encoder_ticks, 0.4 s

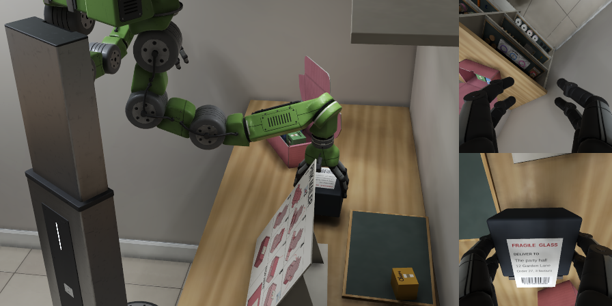R joints 48 -15 70 50 54 -131 -119, 390 -497 957, 9 5 -99, -50 87 0, 114, tips 18 -66 148, 18 64 147, -18 64 147, -18 -65 148. L joints 26 -8 81 44 79 -135 -70, 554 293 1088, 30 -36 -88, 30 91 -27, 70, tips 18 43 147, 18 -43 147, -18 -43 147, -18 43 147. Torso joints 807. Base. Camera -883 -1430 1931, 61 63 -48, 70 -71 -3
2590,1882,2840,2622,2659,559,699,114,18,-66,148,18,64,147,-18,64,147,-18,-65,148,2340,1951,2964,2549,2947,513,1256,70,18,43,147,18,-43,147,-18,-43,147,-18,43,147,807,0,0,2048

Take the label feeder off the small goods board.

2571,1804,2865,2686,2690,513,588,99,18,-29,151,18,3,139,-18,3,140,-18,-5,143,2342,1950,2964,2550,2947,513,1254,70,18,43,146,18,-43,147,-18,-42,147,-18,42,146,807,0,0,2048
